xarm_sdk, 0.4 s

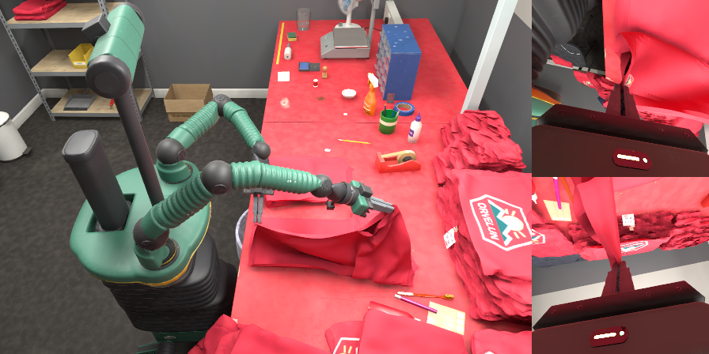R 814 -126 327, 86 6 -50, -6 100 0, 3. L 381 -11 172, -11 -74 -67, 99 -14 0, 4. Base. Camera 444 -976 1275, -2 74 -68, 100 -3 -5
right.set_servo_cartesian([813.7, -126.0, 327.5, 179.8, 60.0, -176.5])
right.set_gripper_position(20)
left.set_servo_cartesian([380.9, -10.6, 172.0, -179.7, 48.1, 82.0])
left.set_gripper_position(29)
base.move(0.0, 0.0, 0.0)

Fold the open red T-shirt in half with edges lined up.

right.set_servo_cartesian([800.7, -203.6, 327.2, 179.8, 59.9, -181.1])
right.set_gripper_position(24)
left.set_servo_cartesian([377.3, -55.6, 171.7, -179.9, 48.4, 77.5])
left.set_gripper_position(8)
base.move(0.6, 16.2, 4.0)
